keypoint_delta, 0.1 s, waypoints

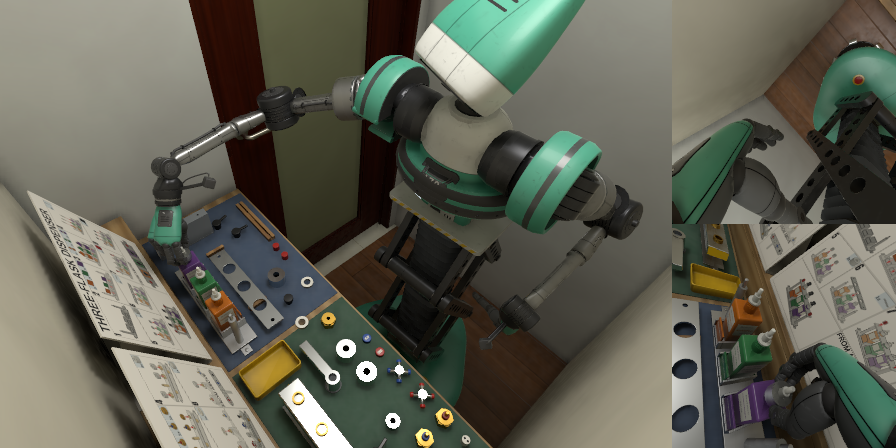R -388 846 635, 0 100 1, -3 1 -100, 24, tips 15 28 124, 24 68 125, 7 65 125, -10 41 64, -21 39 58. L 410 1012 568, -25 56 79, -64 -71 30, 96, tips 15 12 123, 21 -106 124, 4 -106 125, -13 -107 122, -28 -104 102. Base. Camera 1846, 0 76 66, 100 0 0

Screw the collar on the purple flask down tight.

R502500500514500484486500520t503527490i498486496m499487494r500500497l501501498 L501501500500498501499499501 B500500500
